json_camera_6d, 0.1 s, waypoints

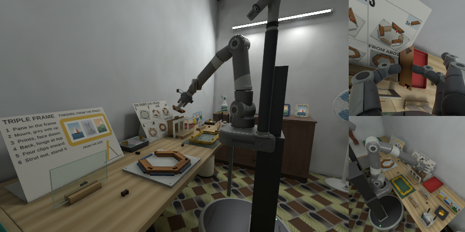R 32 -69 1419, -50 62 60, 36 -48 80, 25, tips 0 -26 158, 30 95 176, 0 22 160, -30 95 176. Base. Camera 361, 0 -99 -16
{"arm": {"position": [0.032, -0.069, 1.419], "rotation": [-0.787, -0.616, -0.016, 0.360, -0.481, 0.800], "gripper": 0.025, "thumb": [0.000, -0.026, 0.158], "index": [0.030, 0.095, 0.176], "middle": [0.000, 0.022, 0.160], "ring": [-0.030, 0.095, 0.176]}, "base": [0.000, 0.000, 0.000]}

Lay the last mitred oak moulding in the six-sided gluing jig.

{"arm": {"position": [-0.008, -0.060, 1.307], "rotation": [-0.796, -0.583, -0.163, 0.175, -0.480, 0.860], "gripper": 0.011, "thumb": [0.000, -0.020, 0.155], "index": [0.030, 0.095, 0.176], "middle": [0.000, 0.010, 0.155], "ring": [-0.030, 0.095, 0.176]}, "base": [0.000, 0.000, 0.000]}
